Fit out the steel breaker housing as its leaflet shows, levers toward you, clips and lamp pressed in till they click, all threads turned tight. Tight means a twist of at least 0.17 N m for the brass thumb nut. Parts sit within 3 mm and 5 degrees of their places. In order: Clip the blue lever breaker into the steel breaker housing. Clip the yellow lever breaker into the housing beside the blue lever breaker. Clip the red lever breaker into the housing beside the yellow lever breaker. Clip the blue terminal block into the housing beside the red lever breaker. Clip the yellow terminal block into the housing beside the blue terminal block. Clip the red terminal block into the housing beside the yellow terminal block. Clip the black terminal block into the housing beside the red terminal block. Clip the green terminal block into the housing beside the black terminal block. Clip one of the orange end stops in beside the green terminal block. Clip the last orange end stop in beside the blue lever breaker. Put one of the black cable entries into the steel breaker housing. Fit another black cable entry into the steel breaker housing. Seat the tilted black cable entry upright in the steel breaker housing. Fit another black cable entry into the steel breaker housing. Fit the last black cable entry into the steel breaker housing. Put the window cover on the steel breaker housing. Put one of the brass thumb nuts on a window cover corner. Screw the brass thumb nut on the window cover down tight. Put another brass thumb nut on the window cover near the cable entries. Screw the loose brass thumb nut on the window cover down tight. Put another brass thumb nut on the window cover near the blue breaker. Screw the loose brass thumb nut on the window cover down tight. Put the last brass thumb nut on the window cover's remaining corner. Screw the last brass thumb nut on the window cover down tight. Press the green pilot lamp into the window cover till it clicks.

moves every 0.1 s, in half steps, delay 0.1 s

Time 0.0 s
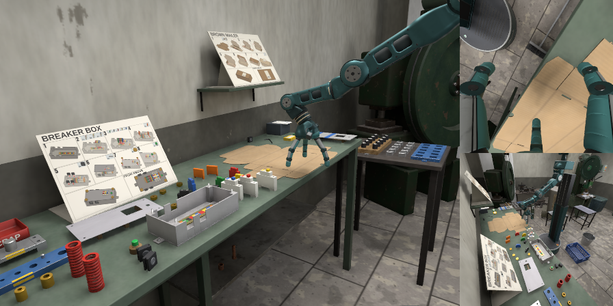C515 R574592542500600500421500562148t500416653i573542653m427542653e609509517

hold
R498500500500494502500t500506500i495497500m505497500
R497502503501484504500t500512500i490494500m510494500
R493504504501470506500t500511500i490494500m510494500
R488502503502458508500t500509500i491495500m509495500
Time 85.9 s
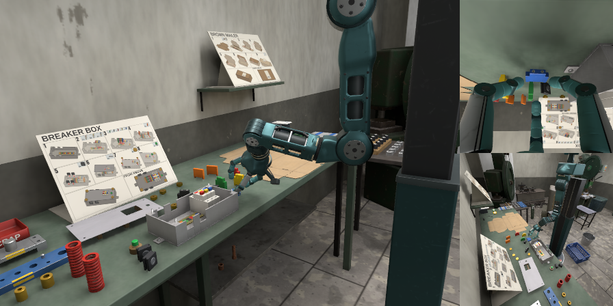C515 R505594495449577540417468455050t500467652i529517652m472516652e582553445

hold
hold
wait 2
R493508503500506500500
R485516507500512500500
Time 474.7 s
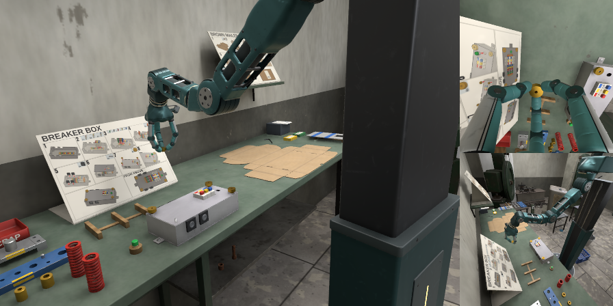C515 R439562509501600500549500413019t500482652i516509652m484509653e494516449

Rm508493496 B491500500
Ri494496497m507493496 B476500499
Ri494496497m507493496 B460500498
R509490491501500502500i494496497m508493496 B448500496
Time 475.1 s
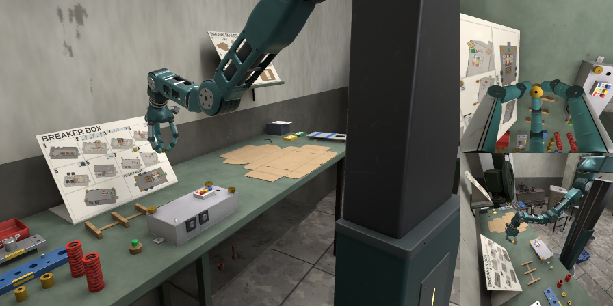C515 R442563505501600499549499413019t500482652i516509652m484509653e500516442

Ri494496497m508493496 B442501496
Ri494496497m508493496 B442501497
R500500500i494496497m508493496 B448500499
Ri494496497m508493496 B459500501
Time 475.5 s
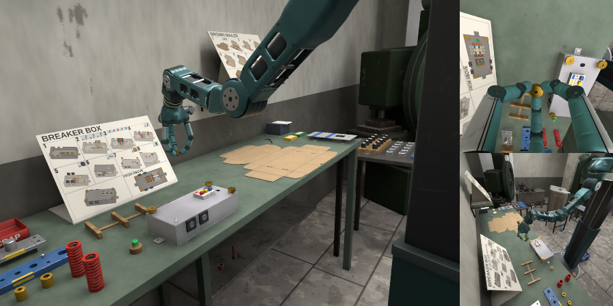C515 R460561486500600500548500412019t500482652i516509652m484509653e515516423

Ri494496497m508493496 B474500500
Ri494496497m508493496
Ri494496497m508493496
Ri494496497m508493496
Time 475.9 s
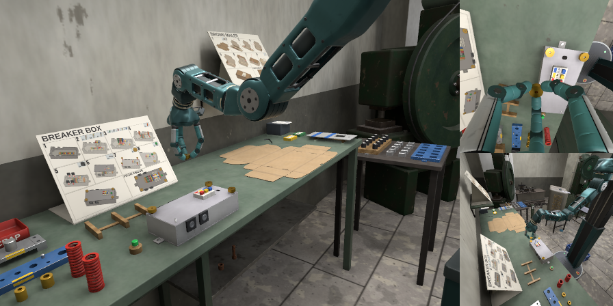C515 R465561478500600500548500412019t500482652i516509652m484509653e520516418

Ri494496497m508493496
Ri494496497m508493496
Ri494496497m508493496
Ri494496497m508493496
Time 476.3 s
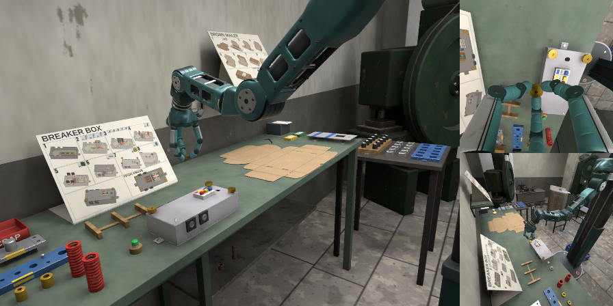C515 R464562479500600500548500412019t500482652i516509652m484509653e519516418

Ri495496497m508493496
Ri495496497m508492495
Ri495496497m508492495
Ri494496497m508493495
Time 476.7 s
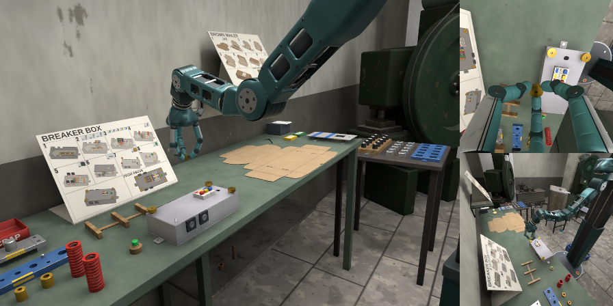C515 R464562479500600500548500413019t500482652i516509652m484509653e519516418

R501502488500498500500i494496497m507493496
R499508471500494500500i494496497m507493496
R498516452500490500500i494496497m507493496
R498522434500486500500i494496497m507493496
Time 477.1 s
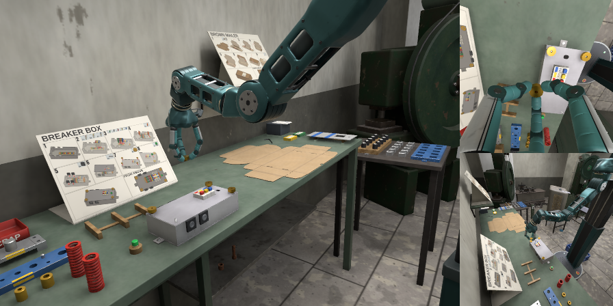C515 R464563475500600500551500414019t500482652i516509652m484509653e520519415

R498528416500482500500i495496497m507493496
R497532401499480498500i495496497m507493496
R499534391499478498500t500507497i495496497m507493496
R500534388500478500500i495496498m507493496
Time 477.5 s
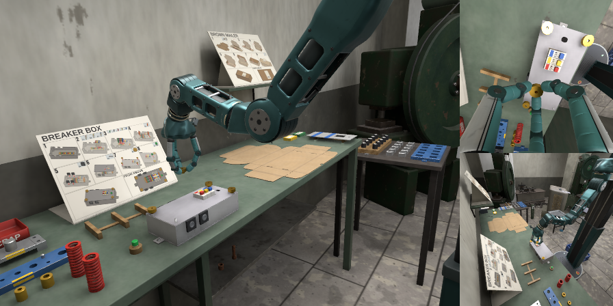C515 R463569457501600500562500421019t500482652i516509652m484509653e526529403

R502532396500478500500i495496498m507493496
R502530405498480501500i494495498m508492496
R503526420498484501500t500508497i494495497m508492496
R501520435498486501500i493495497m508492496
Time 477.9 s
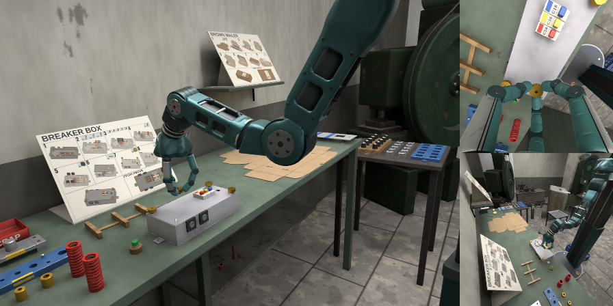C515 R464576436500600500573500432020t500482652i516509652m484509653e533536391

R500514451500490500500i493495496m508492495
R501510466500492500500m509492495
R501506479i493495497m509492495
R501504493498498501500t500507497i495496498m507492496
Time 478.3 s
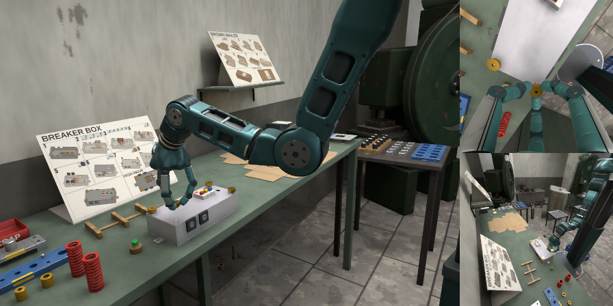C515 R464579426500600501578500437019t500483652i516509652m484509653e536537388

Ri495496498m507492496
Ri495496497m507492496
Ri494496497m507492496
Ri494496497m507492496
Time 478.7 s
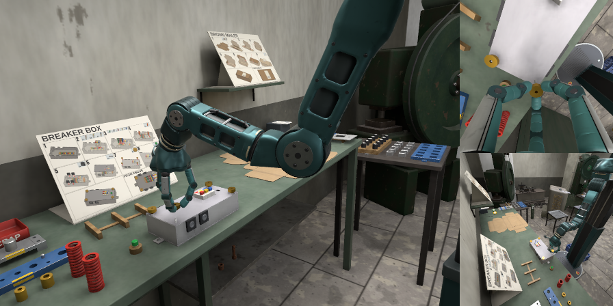C515 R464579426500600500578500437019t500483652i516509652m484509653e536537388

Ri495496497m507492496
Ri495496497m507492496
Ri495496497m507492496
Ri495496498m507492496
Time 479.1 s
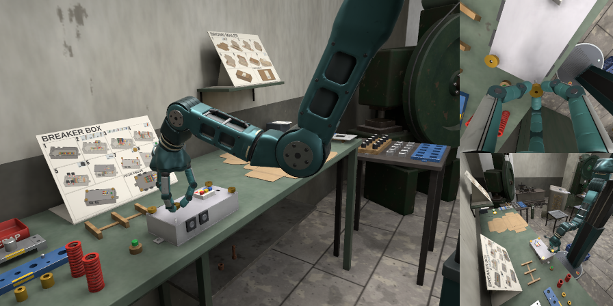C515 R464579426500600500578500437019t500483652i516509652m484509653e536537388

Ri495496498m507492496
R499508498i495496498m507492496
R497520495i494496497m507492496
R497526495i494496497m507492496
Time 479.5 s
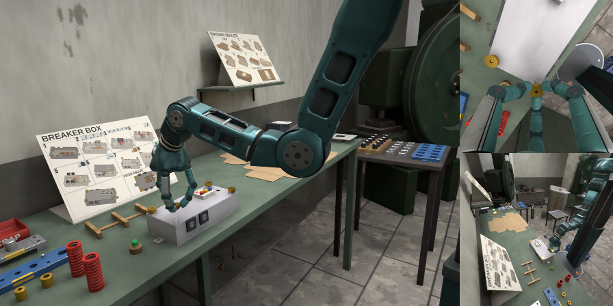C515 R464580425500600500578500437020t500483652i516509652m484509653e536538387

R498524496i494495497m508492496
R499520498i494495497m508492496
R500518500i494495497m508492496
R500512500i494495497m508492495
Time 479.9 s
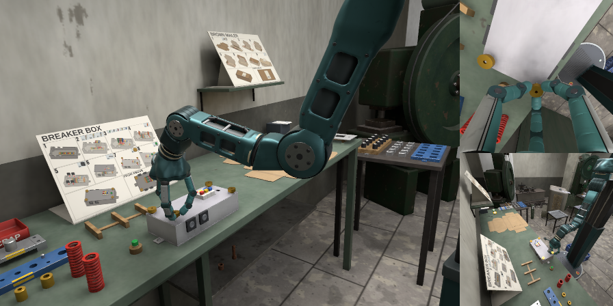C515 R463585425500600500578500437019t500483652i516509652m484509653e537538387

Ri494495497m508492495
Ri494495497m508492495
Ri494495497m508492496
Ri494495497m508492496
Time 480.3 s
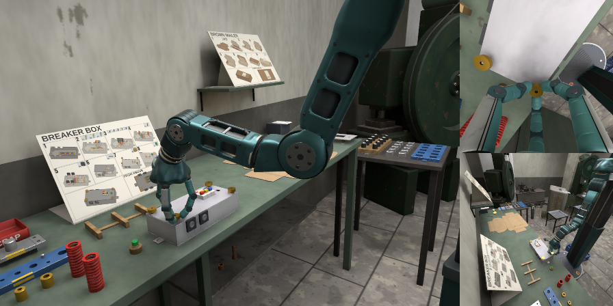C515 R463586425500600500578500437019t500483652i516509652m484509653e537538387

Ri494495497m508492496
Ri494495497m508492495
R500500500i494495497m508492495
R500504500i494495497m508492495
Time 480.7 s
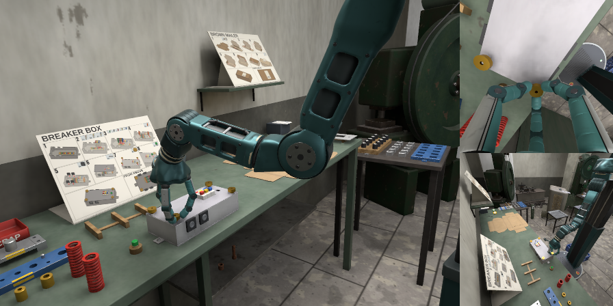C515 R463586425500600500578500437019t500483652i516509652m484509653e537538387

R500506500i494495497m508492495
R500508500i494496497m507492496
Rt500503499i497498499m504496498
R500502500499500498500t500499500i499500500m500500501
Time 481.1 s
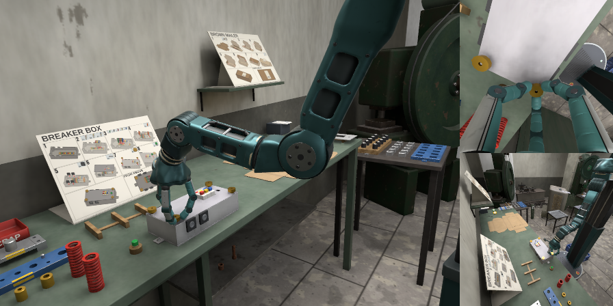C515 R463587425500600500578500437019t500483652i516509652m484509653e537538387

Rt500499500i501501500m499501500
Rt500498500i502501500m498501500
Rt500498500i502501500
Rt500497500i503502500m497502500
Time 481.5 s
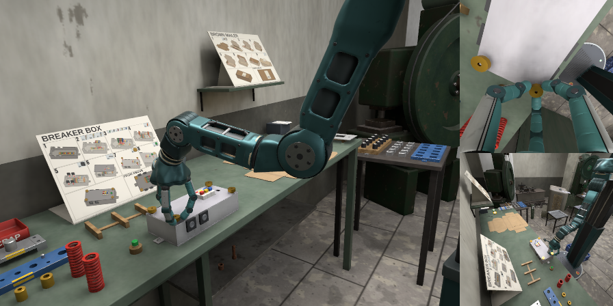C515 R463588425500600500578499437023t500480653i518510652m483510653e536538387

Rt500494500i506503500m494503500
Ri504502500
Rm497502499
R500500500
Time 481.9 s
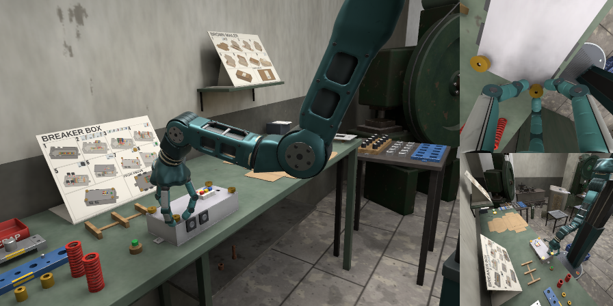C515 R463588425500600500578499437035t500475653i522513652m478513653e536538387

hold
hold
R497498495
R493494486
R503494483
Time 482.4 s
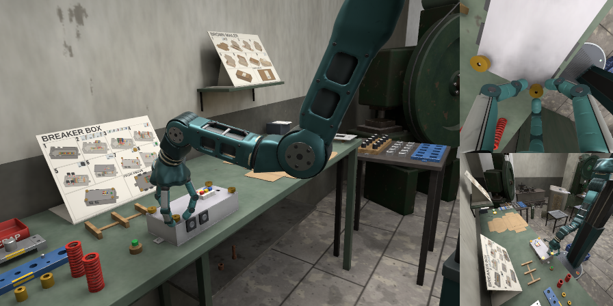C515 R463587424500600500578499437035t500474653i522513652m477513652e536538387

R522496487
R546500497
R566502511t500501499
R569504503t500507497
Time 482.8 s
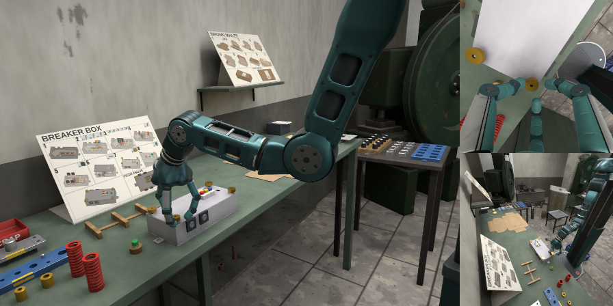C515 R467586423499600500578501438041t500465655i522513652m477513652e543540385

R551504472t500512497
R508498467
R470500486t500501500
R440502497t500498500
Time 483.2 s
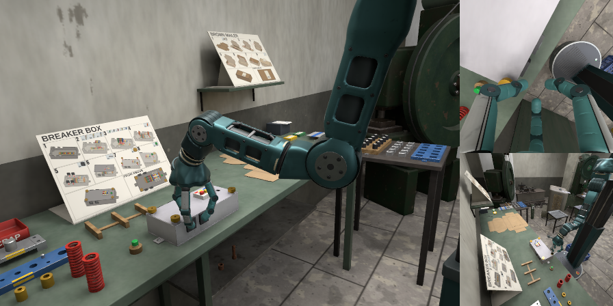C515 R475587419500600500578500437034t500476652i522513652m477513652e546541382

R430502490
R439500499501500502500t500490504
R462498531t500486506
R496502533t500492503
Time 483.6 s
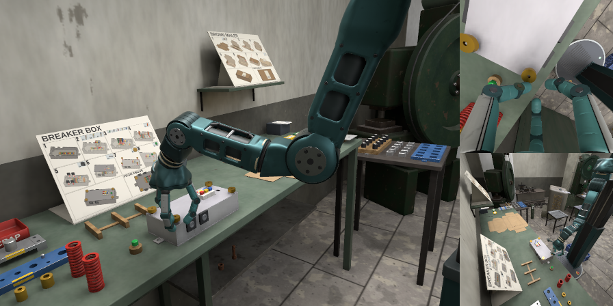C515 R463587419501600500578500437035t500475652i522513652m477513652e537538385

R525500514t500499500
R551500503t500502499
R566498511
R565502501t500508498
